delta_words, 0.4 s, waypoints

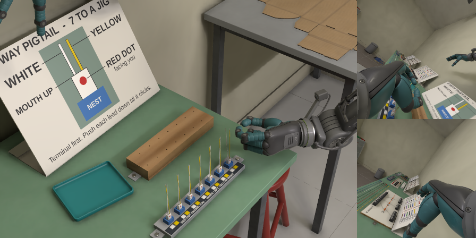R -309 536 898, -27 91 -31, -61 -41 -68, 96, tips 15 -12 123, 21 106 124, 4 106 125, -13 107 122. L 122 811 936, -91 8 41, 42 19 89, 6, tips 17 -31 106, 18 -62 108, 6 -43 69, -10 -41 62. Base. Camera 941, -1 64 77, 100 1 0

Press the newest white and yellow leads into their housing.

R right 0t500500500 L left 11 up 17 away 45 tipnear 23 cw 12 tipright 8 close 1t500500500i500500500m500499505r500501504 B500500500
